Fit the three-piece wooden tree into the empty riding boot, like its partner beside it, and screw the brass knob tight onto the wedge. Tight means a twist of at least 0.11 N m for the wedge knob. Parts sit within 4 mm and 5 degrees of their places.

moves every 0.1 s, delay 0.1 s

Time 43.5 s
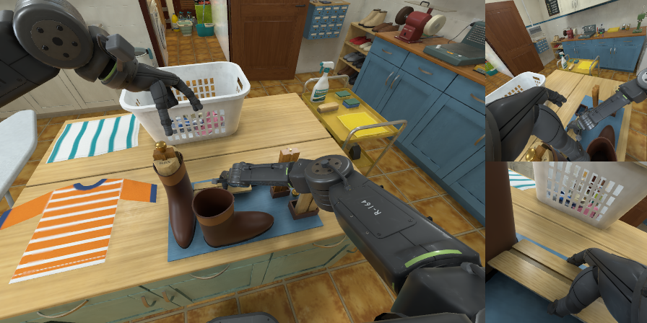C548 R479666361471594485485511598066t512502605i520584606m505577605r492536547l482535543e547582306 L471555330532593480465492407081t513511603i520411604m505410605r491467555l482468551e389534274 E494548

L490489507504492515500e512449491
L485487508504491515500e512452487
L481486508504490514500e511456484
L477484507504489512500e511460482
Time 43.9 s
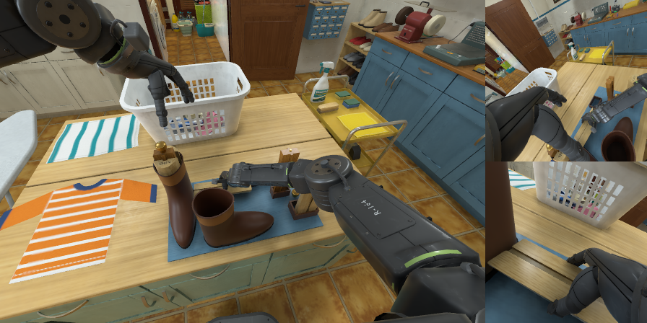C548 R479666361471595485485511598066t512503605i520584606m505577605r492536547l482535543e547582307 L465552333517598487476491403081t513511603i520411604m505410605r491467555l482468551e393517270 E494548

L475483506505488511500e510464480
L475482505505488510500e510468480
L475482504505489509500e509472481
L477483503505490507500e508477482
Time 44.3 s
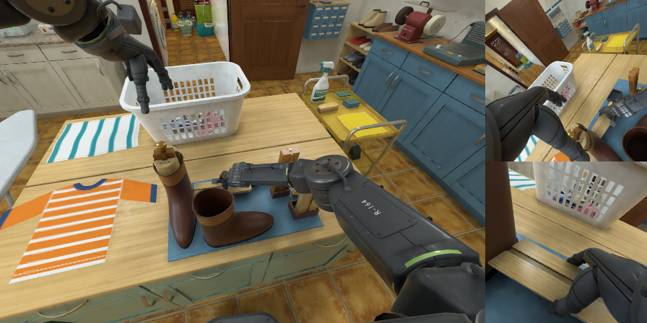C548 R479666361471595485485511598066t513503605i520584606m505577605r492536547l482535543e547582307 L456546336507600494491494401081t513511603i520411604m505410605r491467555l482468551e396506263 E494548

L479484502504491506500e507480484
L481486501503492505500e506484486
L485488500503494504500e505488489
L489491499502495503500e504492492
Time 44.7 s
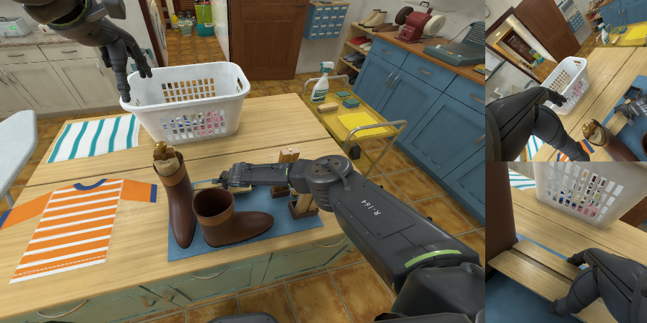C548 R479666361471595485485511598066t512503605i520584606m505577605r492536547l482535543e547582307 L448541337502600498501498400081t513511603i520411604m505410605r491467555l482468551e397500257 E494548

L494494499502497502500e503495495
L497497499
L500498499
hold
